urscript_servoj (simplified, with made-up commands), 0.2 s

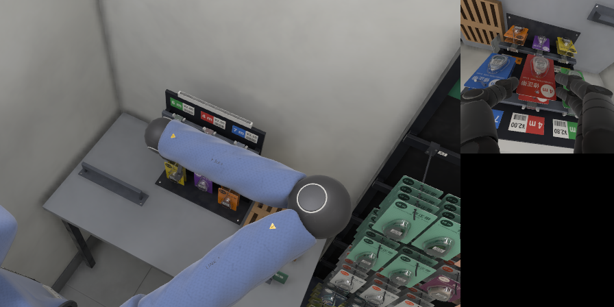R joints 128 34 -116 129 -68 -11 83, 725 -121 371, 54 1 -84, -14 99 -8, 70, tips 0 -47 175, 15 43 177, -15 48 177. Torso joints 631. Base. Camera 31 -493 1533, 53 20 -82, 45 -89 8
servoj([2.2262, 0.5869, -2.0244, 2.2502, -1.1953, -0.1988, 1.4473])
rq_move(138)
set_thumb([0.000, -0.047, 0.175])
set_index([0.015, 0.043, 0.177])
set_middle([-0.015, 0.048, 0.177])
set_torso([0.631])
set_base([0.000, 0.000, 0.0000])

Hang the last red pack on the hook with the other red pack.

servoj([2.2136, 0.5875, -2.0267, 2.2318, -1.1893, -0.2067, 1.4286])
rq_move(163)
set_thumb([0.000, -0.044, 0.174])
set_middle([-0.015, 0.043, 0.176])
set_base([0.000, 0.000, -0.0004])
